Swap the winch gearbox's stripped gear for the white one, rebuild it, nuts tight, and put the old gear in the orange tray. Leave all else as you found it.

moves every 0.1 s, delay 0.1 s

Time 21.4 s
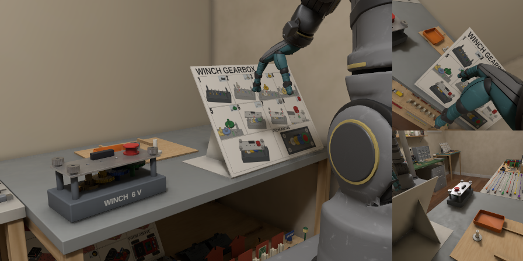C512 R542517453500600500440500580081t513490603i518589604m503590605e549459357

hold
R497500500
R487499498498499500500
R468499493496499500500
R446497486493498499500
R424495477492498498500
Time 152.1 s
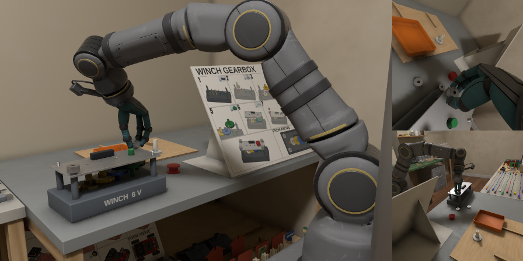C512 R464546444500600500555500584015t512525604i520553605m506552605e524489391

R500499501500452500500m500494498
R500500501500438500500
R500500500500429500500
R500500499500427501500t501513496i499493497m499493497
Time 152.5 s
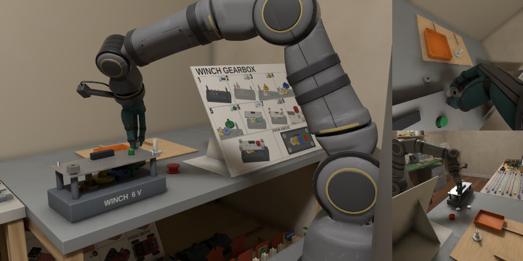C512 R464546445501600499498501600015t512524604i520553606m506552605e537482387

R500500499500432501500t501515495
R500500499500437501500i498492497m499492497
R500499500500442501500
R500499500500445501500i498490497
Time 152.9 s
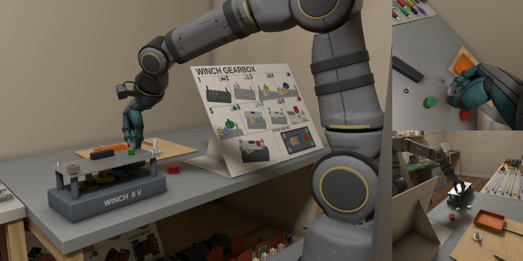C512 R465546444501600499432501574015t512526604i520554605m504553605e547480385

R500500501500445501500t502513496
R500500500500440501500
R499499500500433501500
R499499500499428502500
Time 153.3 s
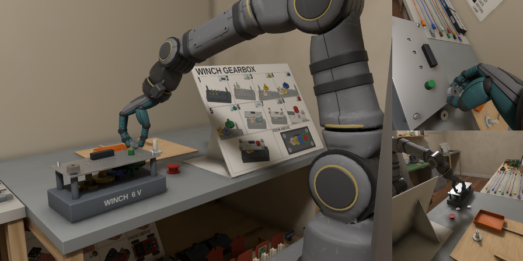C512 R465546445502600500404502528015t513526604i520554605m504553605e547480388

R499499500498425502500
R500499500498433502500
R500500500498446501500t500512497i499493498m500494498
R501500499499482501500t500506499i500497499m500498499
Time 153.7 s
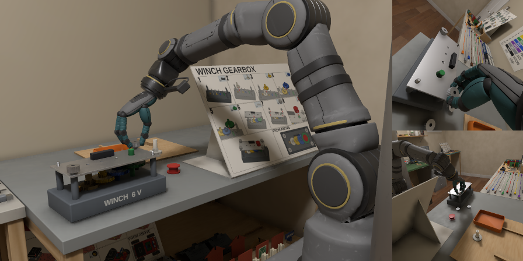C512 R464546445500600500415500447015t512525604i520553605m504551605e538488405

R500500499500522500500t500501500i500501500m500501500
R501499499500553500500t500500499i500502500m500502500
R501500500500569500500t501499499i500503500m500502500
R501500500500571500500t501499500i500503500m500502500
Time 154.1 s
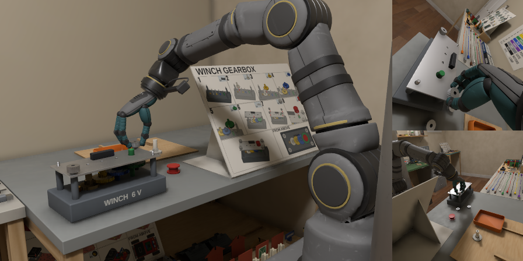C512 R464546444501600500402501480019t512523604i520554605m504554606e542484398

R501499501500568500500t501497500i500504500m500504500
R501499501501564501500t500498500
R500498501501560502500t500499500m500503500
R499498500501557502500
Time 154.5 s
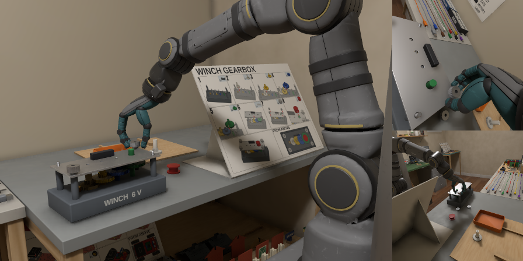C512 R465546444502600499413503550025t512521604i520558605m504558606e547480387

R498498500501558502500
R498498501502562501500t500499500m501501499
R498497502502567501500i500501500
R499497503503572500500m501500500
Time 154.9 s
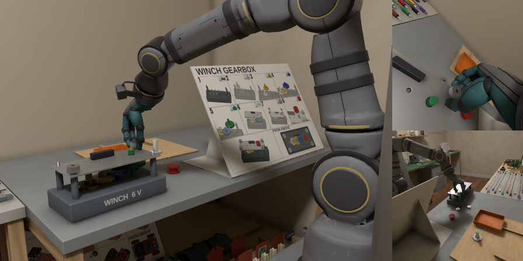C512 R465546444501600497453503588026t512520604i520558605m505559605e546480385

R499497503503575500500t500504500i500496500m500496500
R500498503503576499500
R500499501502564499500i500496500m500495500
R500500500502532499500t500503500i500496500m500496500
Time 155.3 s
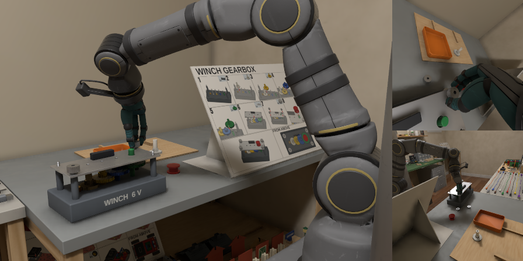C512 R464546445500600499539501592020t512523604i520555605m505555605e528487390

R501500500501495500500t500498500i500496500m500496500
R501500500501461500500t501500500i499500500m500499500
R501500500500440501500t501507498i499498499m500497498
R500499500500429500500t501513496i499495498m500495497
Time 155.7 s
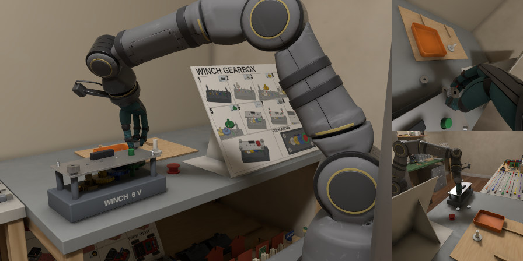C512 R464546445500600499527500596019t513523604i520554605m505554605e529486390

R500499499500427500500t501515496i499493498m500493497
R501499500500432501500i499493498
R501499500500438501500
R501499500500442501500i499492497m500492497
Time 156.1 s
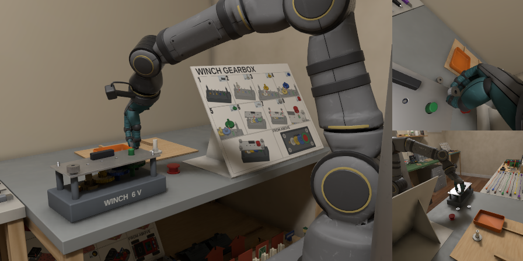C512 R464546444501600499445502583015t514526604i520554605m505554605e546480385

R500499501501445501500
R500499501500445501500
R500499501500440502500
R499499501499433502500
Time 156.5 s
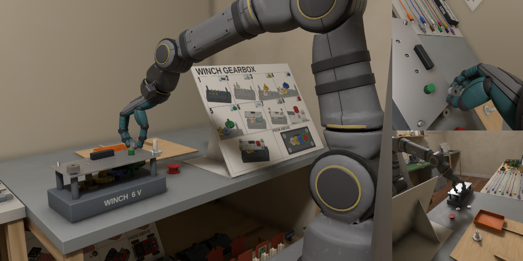C512 R465546444502600500407502536015t514526604i520554605m506554605e547480388

R499498500499428502500
R499498500499425502500
R500499500498433502500
R500499500499446502500t500511497i499494499m499494498
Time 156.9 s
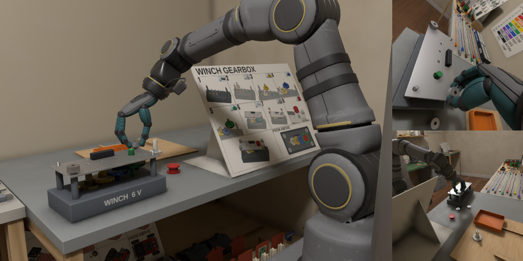C512 R464546445501600501405502469015t513525604i520553604m506553605e542484398

R500499500499482501500t500505499i500498500m500498500
R500499500499522500500t500501500i500501500m500501500
R500499500500553500500t500499500i500502500m501502500
R501499500500569500500i500502500m500502500
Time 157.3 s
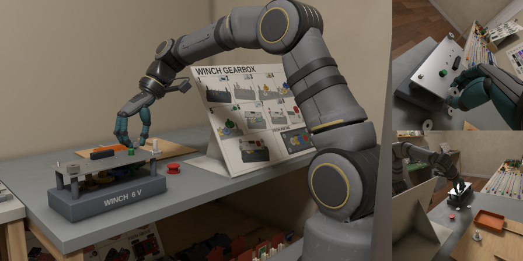C512 R464546445501600500411501454018t513523605i520553605m505554605e538488405

R501499500500571500500t501499500i500503500m500503500
R501499500500568501500t501498500m500503500
R501499501501564501500
R500499500501559501500
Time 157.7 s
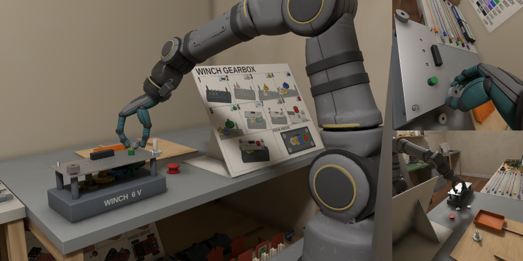C512 R465546444502600499406502535023t514521604i520557605m506557605e547480388

R499498500501557501500m500501500
R498498500501557501500
R499498502502562501500
R499498503503567501500
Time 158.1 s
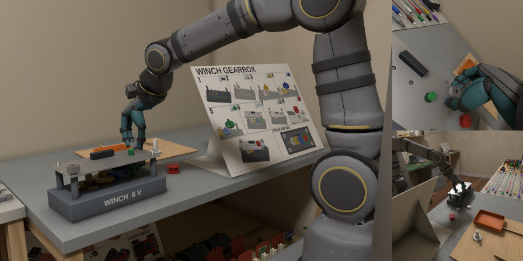C512 R465546444501600497445503584025t514521604i520557605m506559605e546480385

R499497503503572500500
R499497503503575500500t499505500i499501500m500495500
R500498502502576499500
R500499501502568499500t499505500m500495500
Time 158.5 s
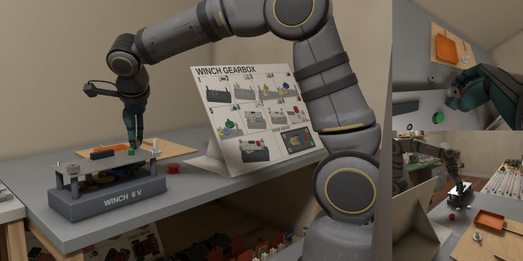C512 R464546445499600498521502598021t513524605i520558605m506555605e533484389

R501500500502547499500t499500500i500501501m500495500
Rt501505499i500499500m500498499
R501500500t502511497i500496499m499495498
Rt503515495i500494498m499494497
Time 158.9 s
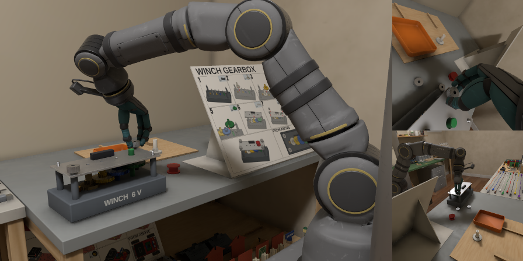C512 R464546444500600500558500581018t512525604i520557605m506554605e523490392

hold
Rt502514495i499495499m500493497
R500499502500491500500
R500499502500480500500
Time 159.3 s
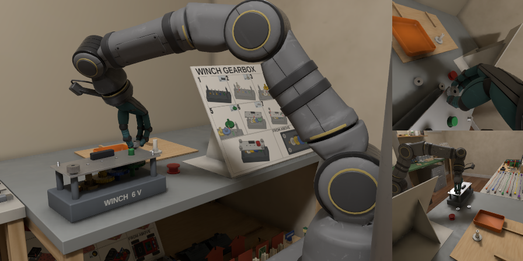C512 R464546444500600500557500582015t512527604i519555604m505553605e524490391

R501499503500462500500
R500499503500446500500
R500499502500435500500
R500499502500430500500
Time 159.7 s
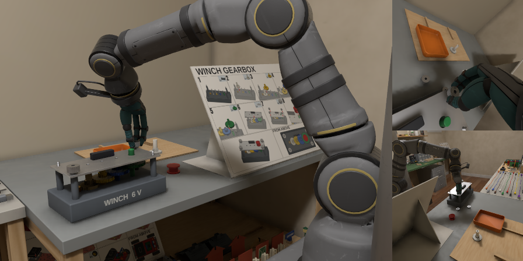C512 R464546444500600500521500598016t512526604i519555604m505553605e531485389

R500499501500431500500
R500499501500433501500
R500499501500437501500
R500499501501441501500
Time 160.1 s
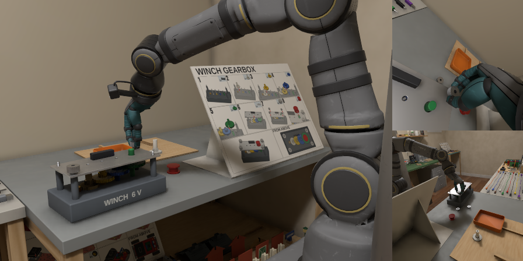C512 R465546444501600498441502581015t513527604i519555605m505553605e546480385

R500499501501444501500
R499499501501449502500
R499499501501456502500t501511497i500496499m500494498
R498499501500482502500t500505499i500498500m500497499
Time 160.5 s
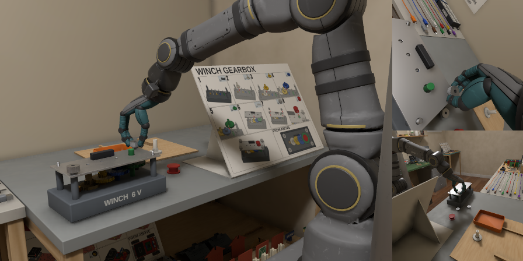C512 R465546445501600500407501537015t513527604i519556605m505553605e547480388

R499499500500512501500t499500500i500501500m500501500
R499500500500537500500t500499500
R500500499500549500500t500499500i500502500m500502500
R499499500500554500500t501498500i500503500m500502500
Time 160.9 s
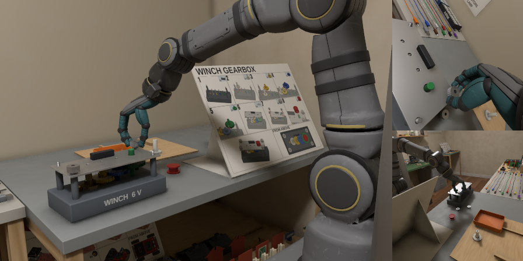C512 R465546444501600499418502557019t513524604i520557605m505556605e547480386

R499498501501559500500m500502500
R499498502502565500500i500501500
R499497503503569500500i500498500
R499497503504572500500i500501500
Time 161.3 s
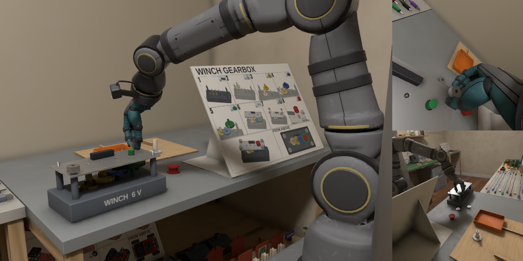C512 R465546444501600497461503592023t513523604i520559605m505558605e545480385

R500497503503573500500t499504500i500497500m500495500
R500498502503573500500i500497500
R500498501503560499500m500495500
R500499500502538499500t501499500i500497501m500499500
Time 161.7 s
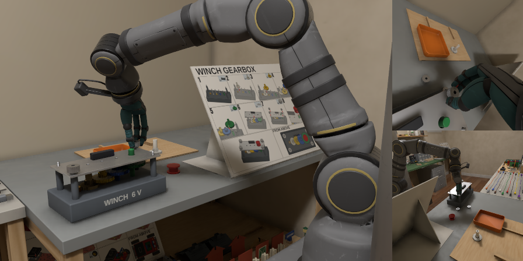C512 R464546445499600498545502589018t511524605i520556605m505554606e527488391

Ri500497501
Ri500496500
Rt501502499i500498499m500498499
Rt501509498i500496498m500495498
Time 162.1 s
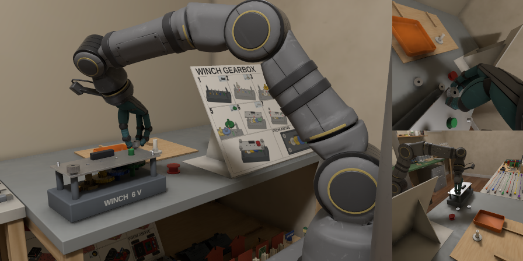C512 R464546445500600499558500581019t513523605i520554606m505554606e523490392

R500499501500499500500t501515496i499493498m500493497
R500499501500492500500t501516495i499492497m500491496
R501499501500483500500t501510498i499494499m500494498
R501499501500471500500t501510497
R501499501500462500500
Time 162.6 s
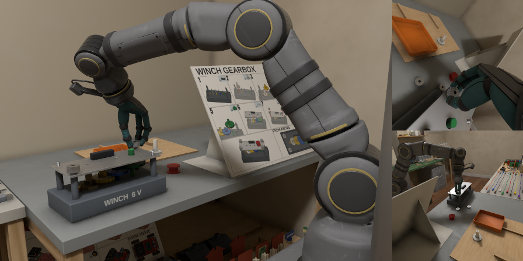C512 R464546445500600499553500585015t513525604i520553605m506553605e525489391

R500499501500456500500
R500499501500453501500
R500499500500452501500
R500499500500452501500
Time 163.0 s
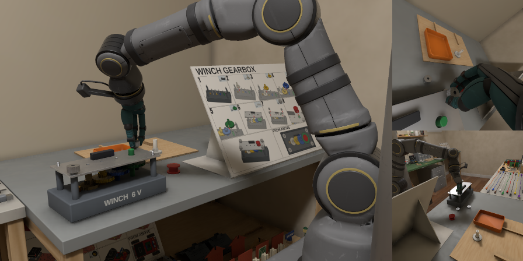C512 R464546445501600499511501599016t513524604i520553606m505553605e535484388

R500499500500452500500
R500499500500452500500
R501499500500452500500
R501499500500452501500
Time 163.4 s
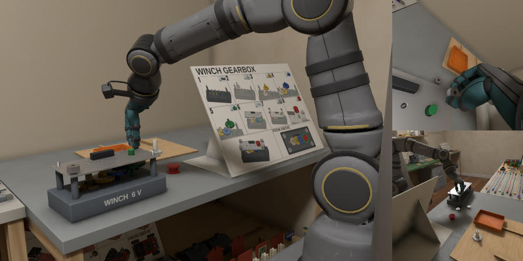C512 R464546445501600499453501588016t513525604i520553606m505553605e546480385

R501499501500452501500t500512497i499494498
R500499501501452501500t500513496i499492497m499492497
R500499501501452501500t501514496
R500499501500451501500
